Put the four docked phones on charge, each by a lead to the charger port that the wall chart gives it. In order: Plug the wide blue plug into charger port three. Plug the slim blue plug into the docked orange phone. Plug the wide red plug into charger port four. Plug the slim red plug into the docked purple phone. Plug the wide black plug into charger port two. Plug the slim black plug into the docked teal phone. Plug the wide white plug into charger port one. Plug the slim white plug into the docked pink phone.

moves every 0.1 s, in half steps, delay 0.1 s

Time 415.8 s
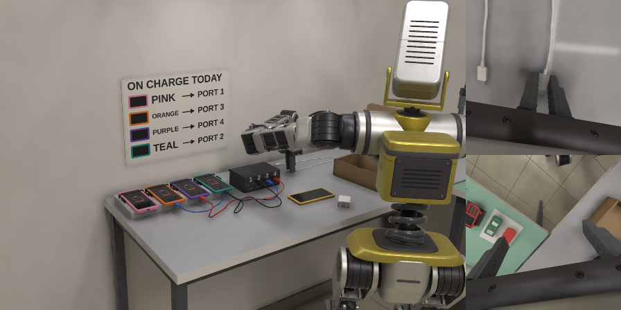C520 R696599623500600500401500510110e735552562 L559674694511599505542500409015e518622628

L522500468
L522500468
L522498468
L522498468
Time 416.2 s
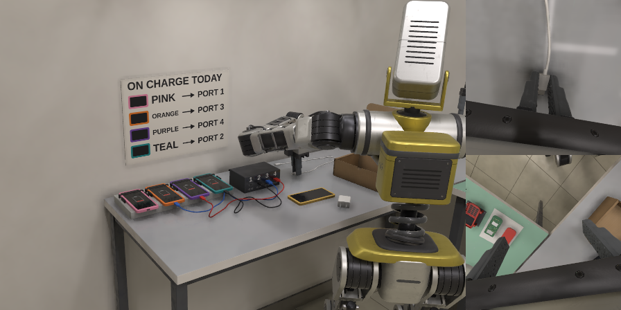C520 R696599623500600500401500510110e735552562 L564675687511599505542500409015e516623626

L522498468
L522500468
L522500468
L520496469500502500500
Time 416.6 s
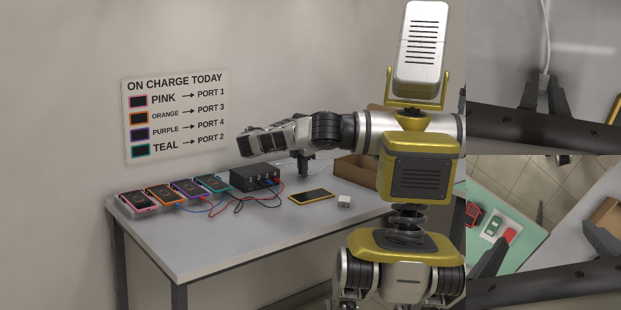C520 R696599623500600500401500510110e735552562 L568674680511599505542500409015e514624624

L511472481500512500500
L503446492500524500500
L493426489501538503500
L482424474503548503500
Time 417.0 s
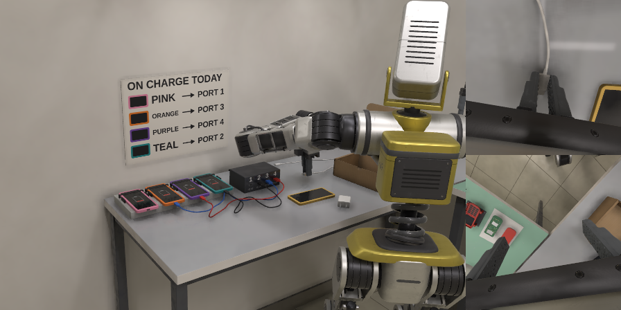C520 R696599623500600500401500510110e735552562 L571668675511599505534501406015e513622623

L458450445503552503500
L439480421501550504500
L425498413501548504500
L419504418501546504500
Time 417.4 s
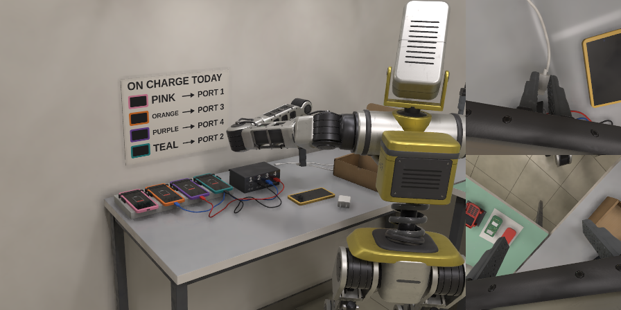C520 R696599623500600500401500510110e735552562 L563657664509599503497504400015e504615616

L416504421501546504500
L413504422499546504500
L410506425501546504500
L411510430501546504500
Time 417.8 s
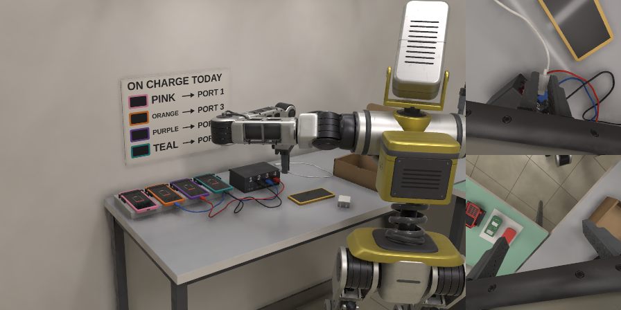C520 R696599623500600500401500510110e735552562 L547658649507600502467504406015e492602593

L416516438500550506500e498428410
L427524450500552506500
L451538478500550506500
L473548503500544506500
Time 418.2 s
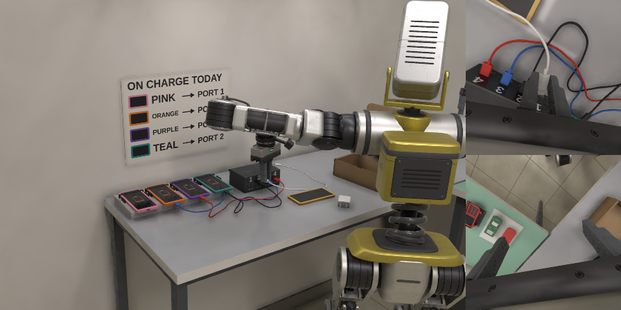C520 R696599623500600500401500510110e735552562 L527661634504600500432503427015e491585573

L482538521501530504500
L483520524501516503500
L490508516
hold
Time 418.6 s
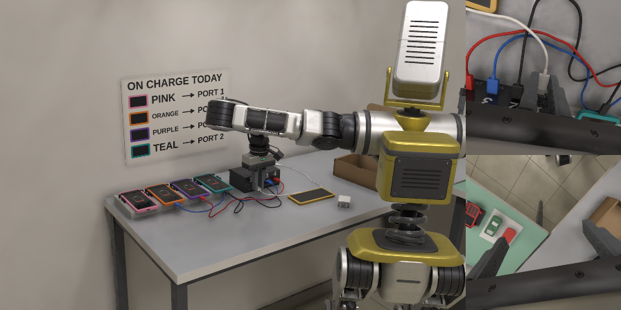C520 R696599623500600500401500510110e735552562 L522669636500600500417500445015e491588576

hold
hold
L495498502494502498500
L490496505489502494500
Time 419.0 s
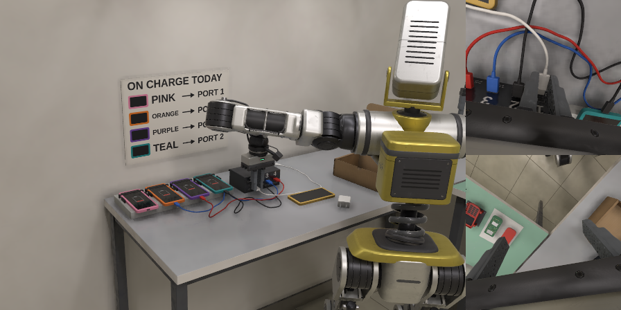C520 R696599623500600500401500510110e735552562 L521669637500600500416500445015e491588577

L488496509
L491498512
L491500512
L491500514
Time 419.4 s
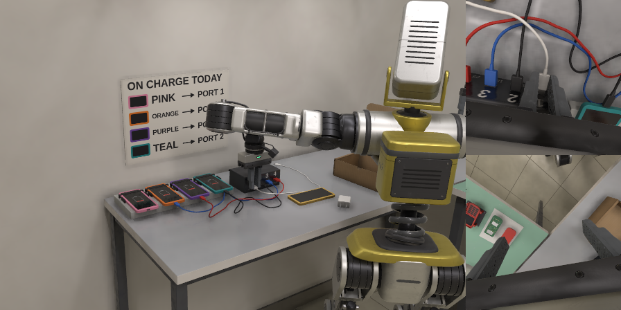C520 R696599623500600500401500510110e735552562 L519669639503600495416500446015e491590579

L490498516
L487498519
L487498519
hold
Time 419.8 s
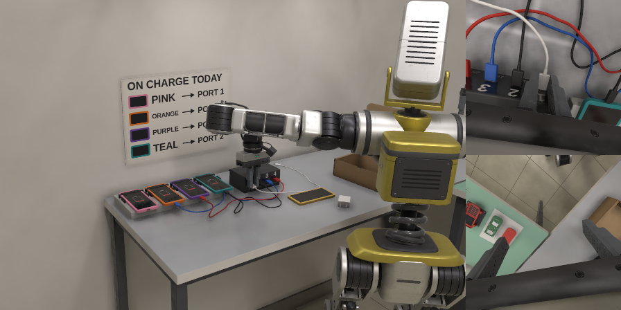C520 R696599622500600500401500510110e735552562 L518669640504600494416500446015e491591580

hold
L496498505
L501498498
hold
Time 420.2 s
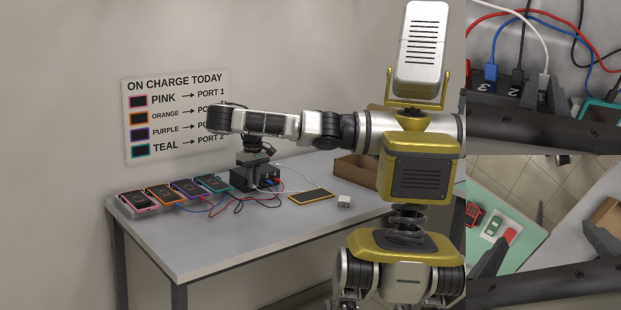C520 R696599622500600500401500510110e735552562 L518669640504600494416500446015e491591580

L501498498
L501498498500500500500
hold
L501498498500500500515
L501498498500500500508
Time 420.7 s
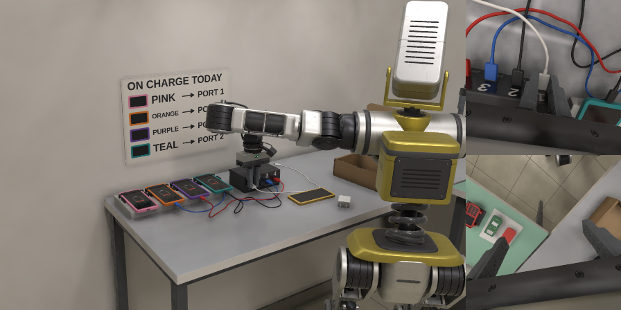C520 R696599623500600500401500510110e735552562 L518669640503600495416500446015e491591580

hold
hold
L500496500
L503478499500498500500
L505456498501496503500
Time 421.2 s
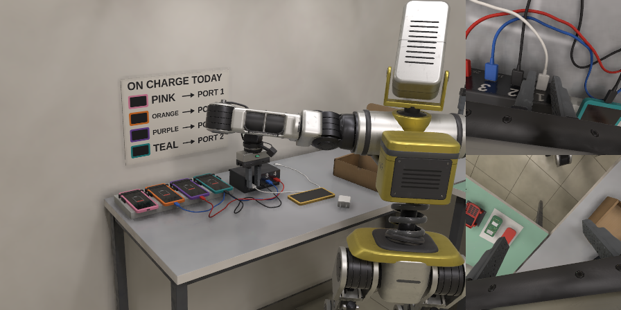C520 R696599623500600500401500510110e735552562 L518668640503600495416500446023e491590579

L517438512503494503500
L533434533503490503500
L546452561503490503500
L554474585505490504505
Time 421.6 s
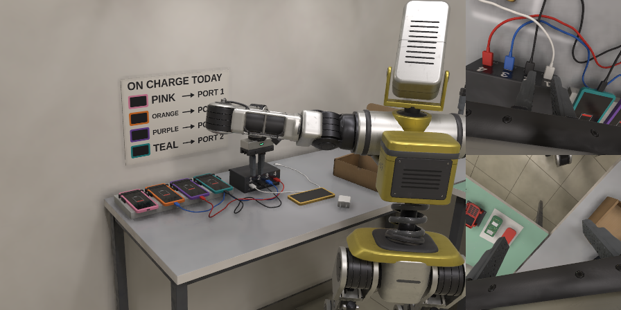C520 R696599622500600500401500510110e735552562 L521658642502600497418500443023e491591580

L559488596505490504500
L558492598504490506500
L553492600504490506497e552552610
L548496602505490504500
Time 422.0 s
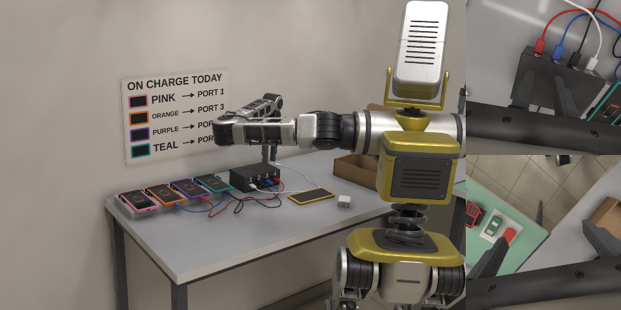C520 R696599623500600500401500510110e735552562 L534652663498600500423499436028e496608603

L541506604507490505500
L534516606507490505500
L528520610507490505500
L527524609507490505500
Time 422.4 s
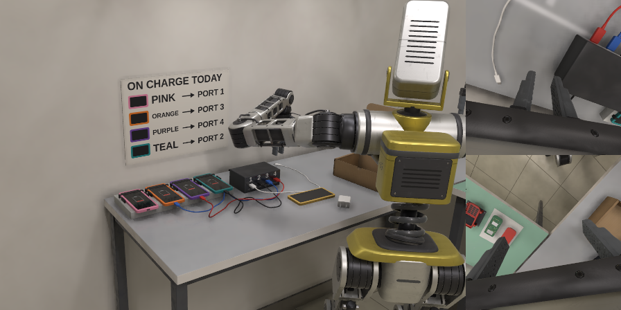C520 R696599623500600500401500510110e735552562 L543653685495600503429499430025e510614623

L522530597505492504505
L516536578506496502500
L508540554506498502497
L502540530
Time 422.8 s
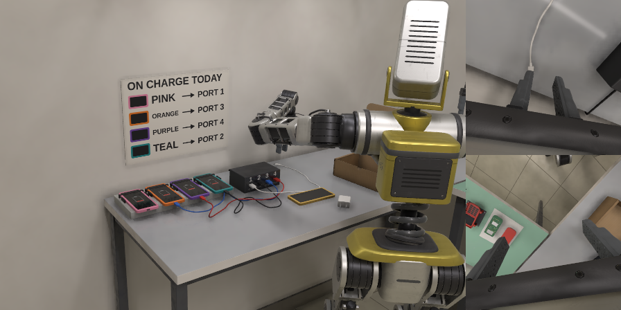C520 R696599623500600500401500510110e735552562 L549659706493600505433499426030e526615637

L497526514502500501500
hold
hold
hold
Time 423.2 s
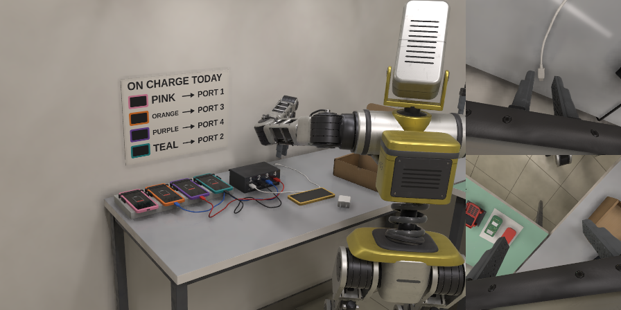C520 R696599623500600500401500510110e735552562 L549664710492599506434499425027e530617639

hold
hold
hold
L494520504496500494500
L488538510490500488500
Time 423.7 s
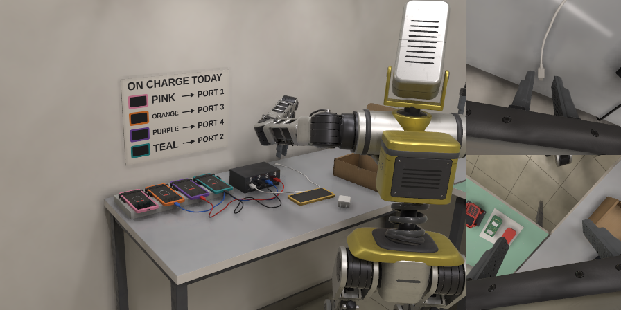C520 R696599623500600500401500510110e735552562 L549665710492599507433500425027e530617638

L490544509490498488500
L495540507495498492500
L497532503497500497500
L497520501
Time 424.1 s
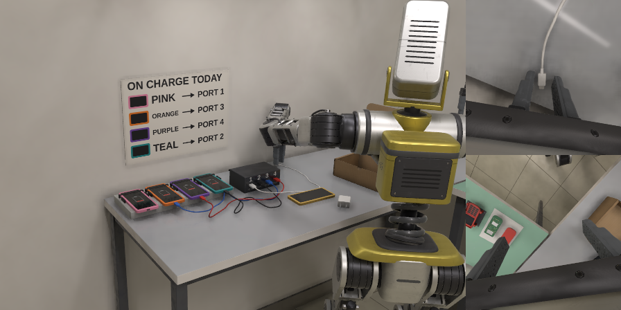C520 R696599623500600500401500510110e735552562 L547674712500600500434500425027e534618640

L500510500
hold
hold
L499500502500500500473
hold
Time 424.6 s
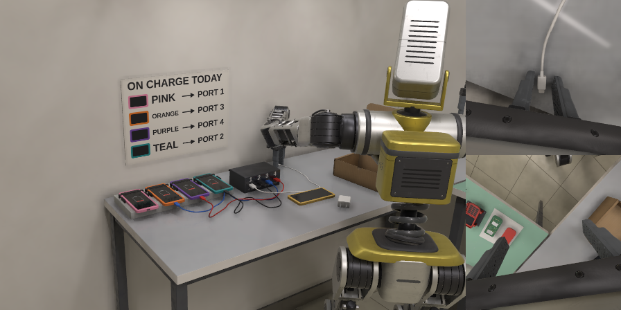C520 R696599623500600500401500510110e735552562 L547676712500600500434500425027e535619641

L500500500
hold
hold
hold
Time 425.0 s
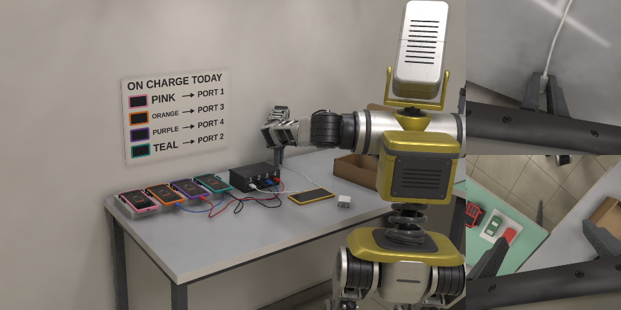C520 R696599623500600500401500510110e735552562 L547676712500600500434500425011e536619641

L502476494
L507452486500502500500e471484492
L515430471
L516420455500504500500
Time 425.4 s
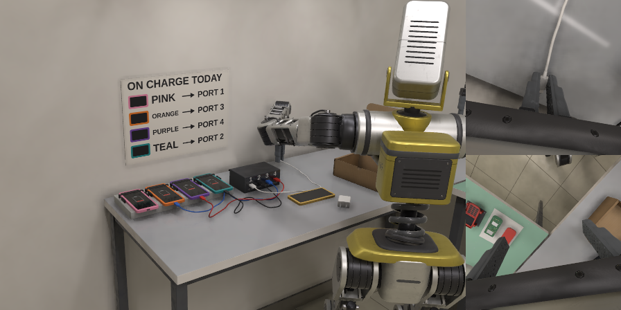C520 R696599623500600500401500510110e735552562 L548669710500600500433500426011e533617640

L512430432500504500500
L505450408498504499500
L501468392496504499500
L495478383496504499500
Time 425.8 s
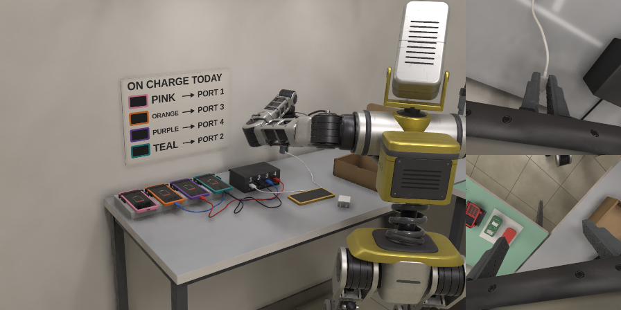C520 R696599623500600500401500510110e735553562 L550656696499600501431500427011e520616632

L483486381498504499500e426486422
L472492384498506499500
L459496390
L447498394498504499500
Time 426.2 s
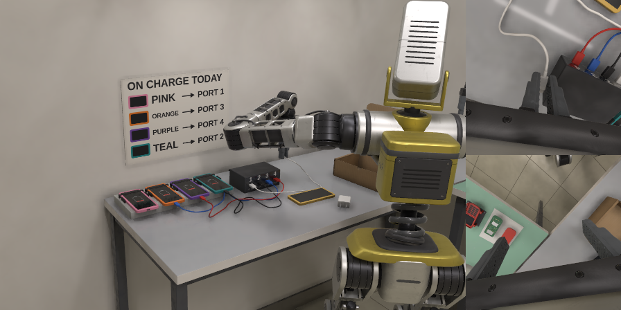C520 R696599623500600500401500510110e735552562 L546652668499600501428500430011e504614615

L437500397498504499500
L430504398498504499500
L428504404499504497500
L429502407499506497500
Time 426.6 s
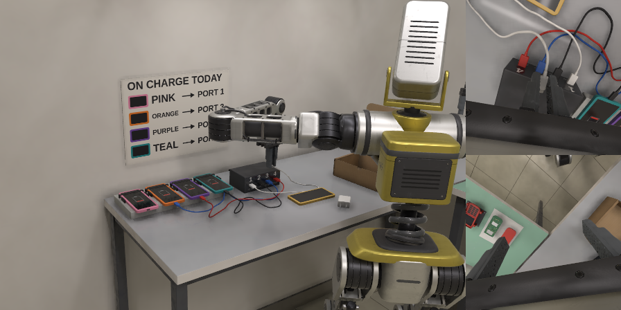C520 R696599623500600500401500510110e735552562 L532653646500600500426500432011e492599590

L428502410e514404384
L423502413500504500500
L417502417500504500500
L411504421499504502500
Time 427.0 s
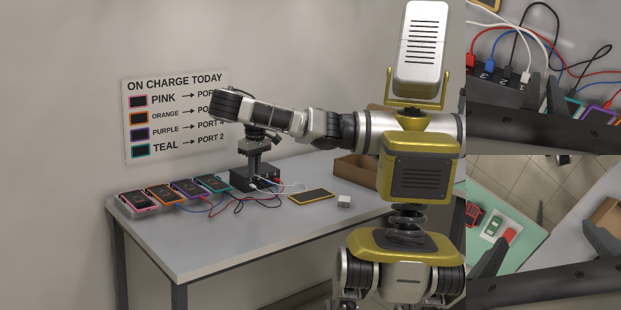C520 R696599623500600500401500510110e735552562 L515653627501600501424501435011e494577564

L404506429499504502500
L400506436499504502500
L398506440498504499500e520496456
L399508438498506499500e515506463
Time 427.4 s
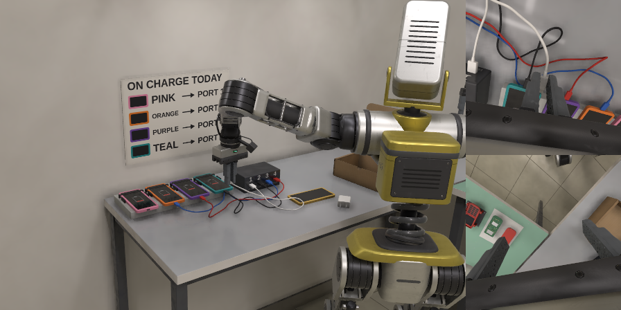C520 R696599623500600500401500510110e735552562 L495655612500600500422500437011e502569548

L399508438e513506471
L397508437499504502500e506514479
L399506438499504502500
L399504438499506502500
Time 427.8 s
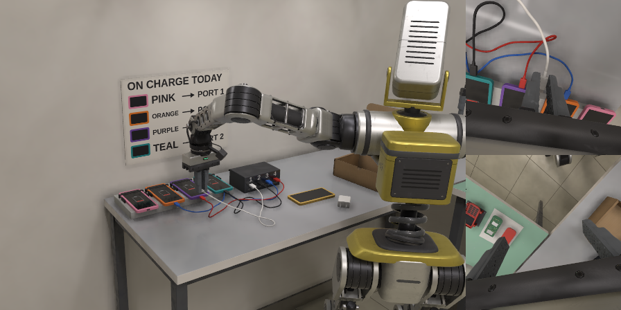C520 R696599623500600500401500510110e735552562 L472657598501600500420501439011e504571541

L400504436
L402506437499504502500
L406512443499506502500
L413522452499506502500
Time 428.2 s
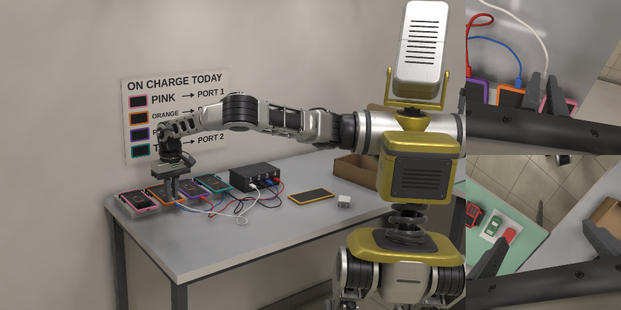C520 R696599623500600500401500510110e735552562 L453657586501600500419501442011e502576541

L440540476499504502500
L467554503499504502500
L482544521
L485524524500502500500
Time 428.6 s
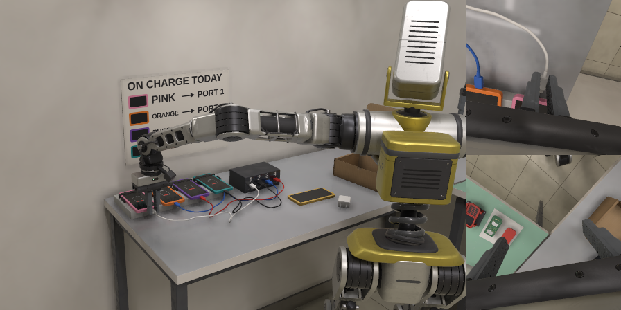C520 R696599623500600500401500510110e735552562 L439667581500600500417500445011e498584546

L492510516
L497502508
hold
hold
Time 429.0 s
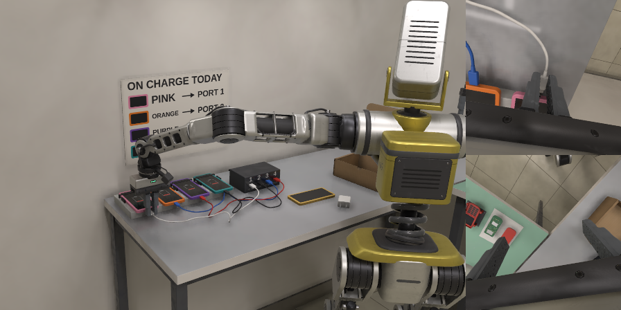C520 R696599623500600500401500510110e735552562 L438669584500600500416500445011e496587550

L499502508
L497502514
L496500518
L494500517
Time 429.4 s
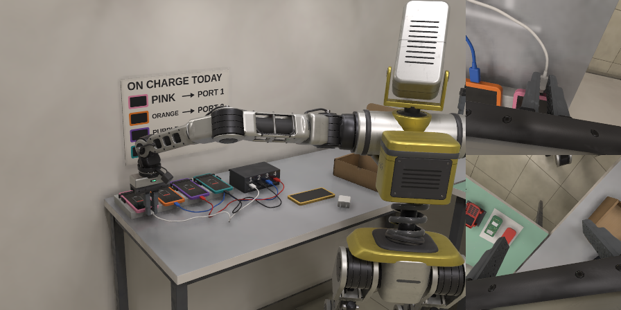C520 R696599623500600500401500510110e735552562 L437669585500600500416500445011e495587551

L491500518
L488500521
L491502520
hold
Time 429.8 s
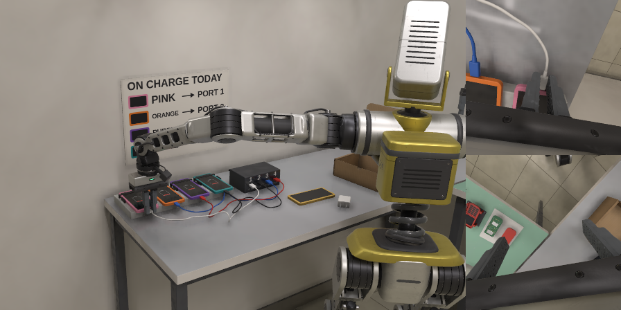C520 R696599622500600500401500510110e735552562 L436669587501600499416500445011e494588554

L495502515503502503500
hold
hold
L499502508
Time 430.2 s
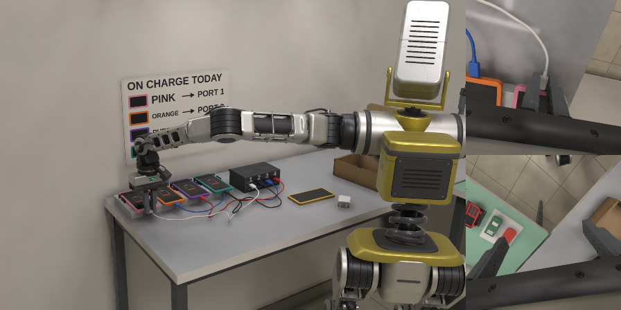C520 R696599622500600500401500510110e735552562 L436669587501600498416500446011e494588554

L503502503
L504502501
hold
hold
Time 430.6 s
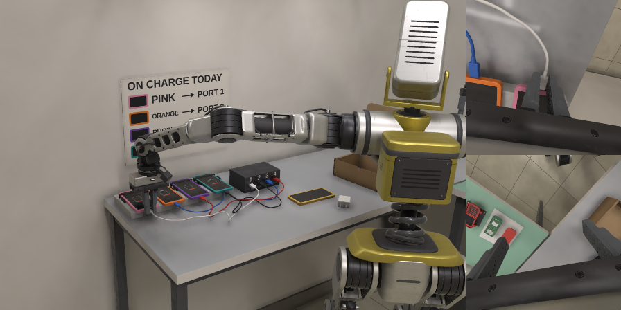C520 R696599623500600500401500510110e735552562 L436669587499600500416499446011e494588553

L503500503501500498514
L503500503501500498508
hold
hold
L503490499
